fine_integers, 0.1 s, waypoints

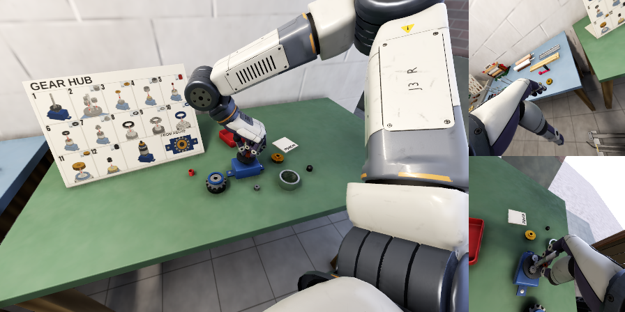R 441 -328 945, 6 -3 -100, -56 -83 0, 6, tips 14 35 124, 24 54 125, 7 58 126, -10 43 56, -22 42 51. L 376 499 1090, 0 0 -100, -100 0 0, 96, tips 15 12 123, 21 -106 124, 4 -106 125, -13 -107 122, -28 -104 102. Base. Head -36 41. Camera 119 -50 1292, 62 -44 -65, -58 -81 0
44066,-32803,94519,29894,-9094,1011,559,1420,3520,12379,2404,5367,12486,687,5793,12560,-976,4342,5565,-2174,4195,5083,37604,49908,108972,22204,-22224,2,9600,1503,1198,12309,2112,-10565,12424,399,-10619,12530,-1256,-10691,12154,-2816,-10437,10222,0,0,0,-6201,7112

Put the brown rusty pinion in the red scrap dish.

44004,-32760,94912,29782,-9137,1020,0,1571,5581,11571,2113,4281,12009,502,4522,11942,-987,4368,5546,-2102,4114,5152,37561,49944,108958,22204,-22225,15,9600,1502,1198,12309,2112,-10565,12424,399,-10619,12530,-1256,-10691,12154,-2816,-10437,10222,-18,-15,-3,-6125,7113
